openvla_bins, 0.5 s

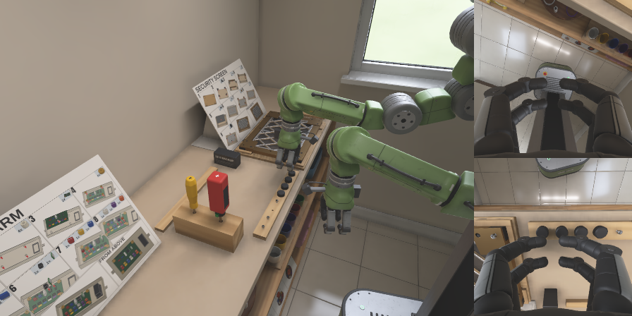R 177 27 1037, 3 83 56, -42 52 -74, 16, tips 18 -16 131, 18 16 131, -18 16 131, -18 -16 131. L 254 179 798, 3 83 56, 9 -56 82, 16, tips 18 16 131, 18 -16 131, -18 -16 131, -18 16 131. Base. Camera 676, -3 -83 -56

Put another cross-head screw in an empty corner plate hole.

110 153 96 127 67 87 33 128 128 128 128 128 128 128 128 128 128 128 128 128 128 128 128 128 128 33 128 128 128 128 128 128 128 128 128 128 128 128 128 128 128
